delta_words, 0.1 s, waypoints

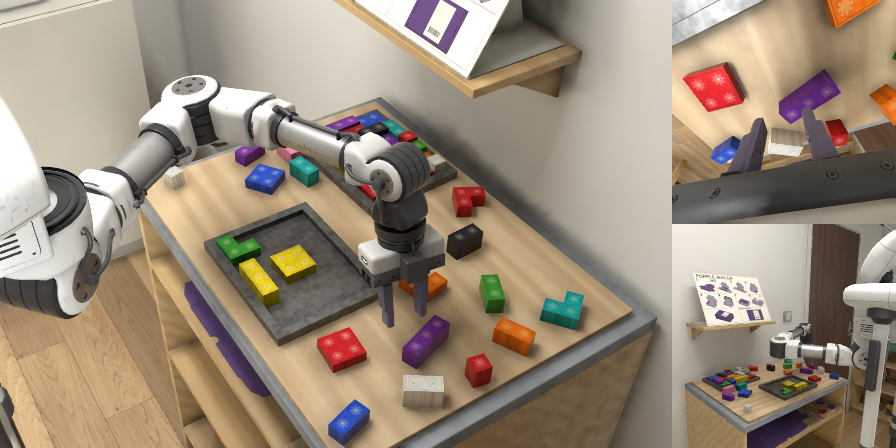R 99 859 802, 8 98 -19, 91 0 41, 41. Base. Camera 953, 0 65 76, 100 0 0

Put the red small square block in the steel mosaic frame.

R right 80 down 4 near 42 tipaway 8 cw 3 tipleft 3 B500500500
